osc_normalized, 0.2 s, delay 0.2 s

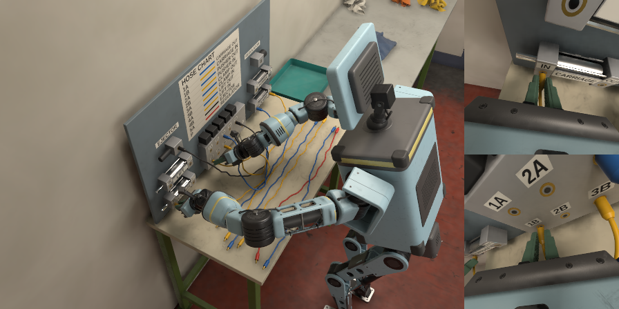R 681 135 83, 76 24 -61, -1 -92 -38, 12. L 680 414 85, 76 0 -65, 0 -100 0, 12. Base. Camera -132 1167 1489, 40 -56 -72, -85 -53 -6

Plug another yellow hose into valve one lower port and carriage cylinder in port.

[-0.014, 0.000, -0.001, 0.000, 0.000, 0.000, 0.99, -0.007, 0.004, 0.000, 0.000, 0.000, 0.000, 1.00, -0.002, 0.000, 0.000]
